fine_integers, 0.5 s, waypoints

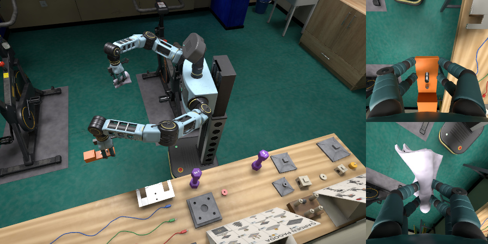R 514 -144 281, 0 0 -100, -60 80 0, 6, tips 17 -11 130, 19 11 130, -19 9 131, -19 -13 131. L 572 333 222, 0 -1 -100, -15 99 -1, 38, tips 19 27 130, 19 -28 131, -19 -27 131, -19 28 131. Base. Camera 336 959 1206, -14 -61 -78, -98 17 4
51437,-14356,28142,10016,-29767,10,627,1683,-1125,12995,1857,1122,13034,-1857,919,13077,-1857,-1293,13080,57223,33301,22211,2319,-31309,132,3842,1860,2703,13005,1857,-2759,13060,-1857,-2694,13070,-1857,2778,13079,0,0,0

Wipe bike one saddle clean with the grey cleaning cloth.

51319,-14356,28221,9942,-29811,32,0,1852,1115,11727,1857,-2256,10819,-1857,-2471,10779,-1857,2098,10850,57124,33308,22421,2326,-31397,120,2360,1860,791,12403,1857,563,11643,-1857,640,11642,-1857,-637,11651,1020,-2041,-3286
